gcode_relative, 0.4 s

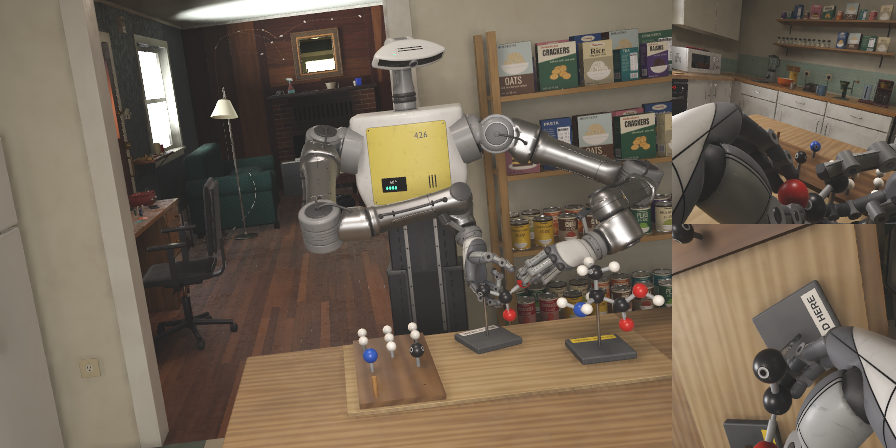R 481 217 141, 68 69 -24, 0 -33 -95, 62, tips 12 13 134, 26 92 135, 6 90 135, -11 43 71. L 500 269 156, -18 -77 -62, -84 45 -31, 19, tips 16 -32 134, 26 -68 135, 7 -67 135, -11 -46 60. Base. Camera 2174 164 648, -97 -18 -19, -16 98 -12

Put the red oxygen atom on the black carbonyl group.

T1 G91 G1 X0.0 Y4.9 Z3.8 A0.0 B0.0 C0.0 S49.1
T1 M100 (index) -0.2 -3.9 0.2
T2 G91 G1 X-0.3 Y-4.1 Z-4.4 A-0.3 B0.4 C-0.2 S3.8
